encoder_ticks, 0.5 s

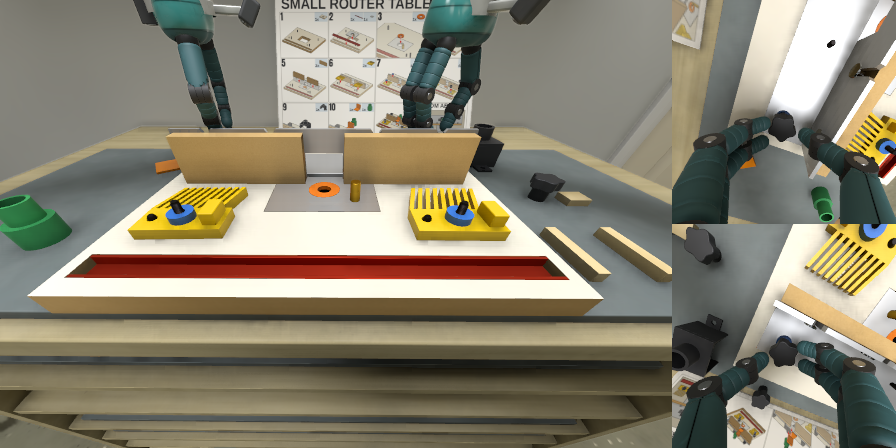R joints 86 48 -52 93 -101 102 120, 526 -141 96, 0 0 -100, -50 87 -1, 31, tips 0 -25 145, 12 22 146, -12 23 147. L joints 100 58 -74 95 -88 87 -103, 528 168 98, 1 1 -100, -95 -32 -1, 31, tips 0 24 145, 12 -23 147, -12 -24 147. Torso joints 432. Base. Head 0 38. Camera 189 0 179, 79 0 -62, 0 -100 0
3027,2597,1458,3108,896,3206,3410,31,0,-25,145,12,22,146,-12,23,147,3180,2713,1204,3127,1043,3033,876,31,0,24,145,12,-23,147,-12,-24,147,432,0,0,2048,2047,2481

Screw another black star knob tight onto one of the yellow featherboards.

3137,2549,1393,2906,926,3177,2968,34,0,-26,146,12,24,147,-12,24,147,3224,2843,1251,3116,1121,3117,888,31,0,25,145,12,-23,147,-12,-24,147,431,0,0,2048,2047,2481
